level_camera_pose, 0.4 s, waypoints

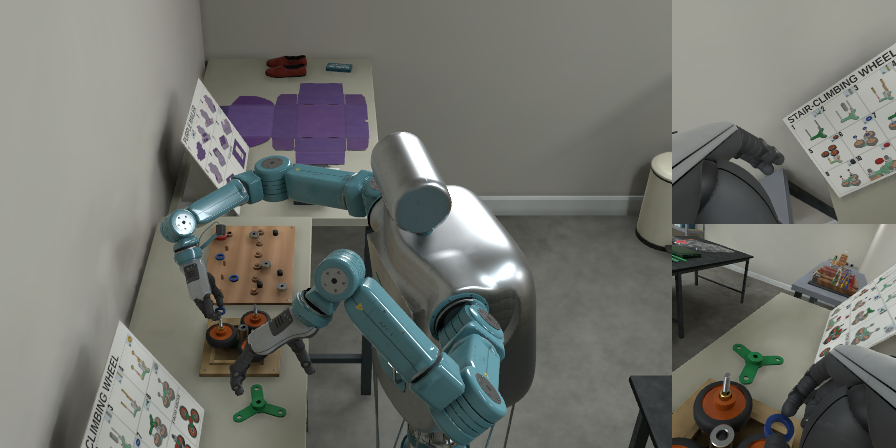R -260 1333 1536, 43 90 0, -1 0 -100, 10, tips 18 28 107, 18 63 108, 7 44 67. L -95 1014 1016, 0 100 0, 96 0 29, 96, tips 15 12 123, 21 -106 124, 4 -106 125. Base. Camera 1437, 0 58 82, 100 0 0
R435833634543590500499500400010t500500500i500500500m500500500 L476754504500600500596500529096t500500500i500500500m500500500 B500500500

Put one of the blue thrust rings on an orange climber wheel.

R435837634543590500499500400007t500502498i501497499
